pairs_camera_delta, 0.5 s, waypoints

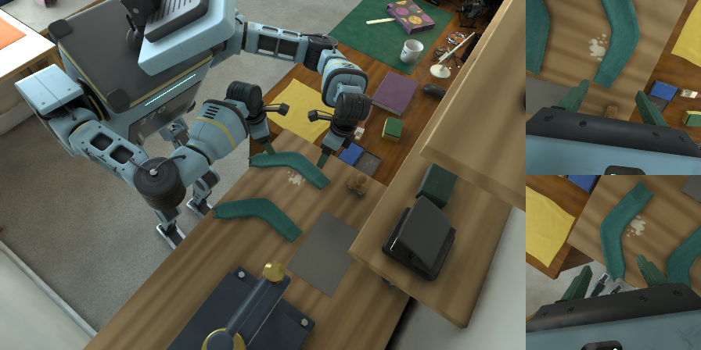R 19 -107 1067, 32 45 83, 15 84 -52, 80. L 195 -63 1057, -15 53 83, 52 -68 52, 83. Base. Camera 1827, 4 -53 -85

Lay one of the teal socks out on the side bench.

R: position x=+0 y=-1 z=+1 rotation rx=-0.2 ry=+0.0 rz=-0.3 | L: position x=-5 y=+23 z=-15 rotation rx=-0.7 ry=+12.8 rz=+9.3 grip=-3 | base forward=+0 left=+0 turn_left=+0.0
